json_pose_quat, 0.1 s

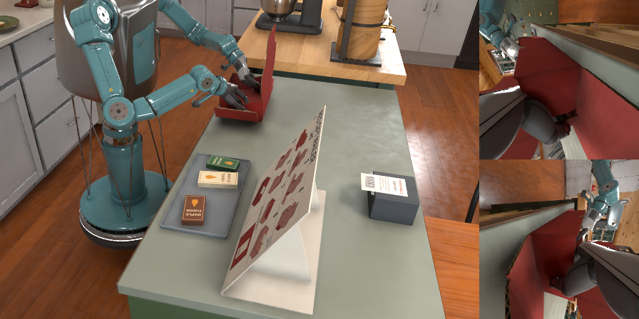R 556 -115 39, 71 1 -70, -2 100 0, 0, tips 15 39 124, 21 50 125, 4 51 124. L 569 114 29, 80 12 -59, -14 99 0, 1, tips 16 -31 122, 21 -44 122, 4 -49 123. Base. Camera 795 -1454 739, -15 82 -56, 98 21 4
{"right": {"position": [0.556, -0.115, 0.039], "rotation": [0.388, -0.008, 0.922, 0.003], "gripper": 0.000, "thumb": [0.015, 0.039, 0.124], "index": [0.021, 0.050, 0.125], "middle": [0.004, 0.051, 0.124]}, "left": {"position": [0.569, 0.114, 0.029], "rotation": [0.454, -0.064, 0.888, 0.032], "gripper": 0.001, "thumb": [0.016, -0.031, 0.122], "index": [0.021, -0.044, 0.122], "middle": [0.004, -0.049, 0.123]}, "base": [0.000, 0.000, 0.000]}

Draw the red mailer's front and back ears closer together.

{"right": {"position": [0.556, -0.115, 0.037], "rotation": [0.384, -0.009, 0.923, 0.002], "thumb": [0.021, 0.075, 0.103], "index": [0.018, 0.023, 0.109], "middle": [0.005, 0.043, 0.119]}, "left": {"position": [0.570, 0.115, 0.025], "rotation": [0.462, -0.063, 0.884, 0.032], "gripper": 0.000, "thumb": [0.019, -0.060, 0.109], "index": [0.018, -0.025, 0.111], "middle": [0.005, -0.040, 0.118]}}
